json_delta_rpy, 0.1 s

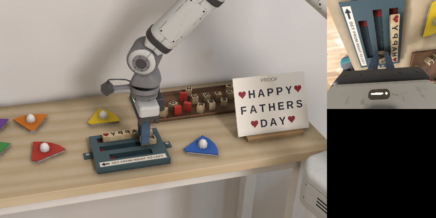R 487 408 40, 8 -1 -100, 97 -23 8, 19. Base. Camera -492 886 743, 76 -41 -50, -47 -88 1

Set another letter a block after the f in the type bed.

{"arm": {"position": {"x": 1.0, "y": -0.2, "z": -2.0}, "rotation": {"roll": 0.4, "pitch": 1.3, "yaw": 0.0}, "grip": 0.00}}
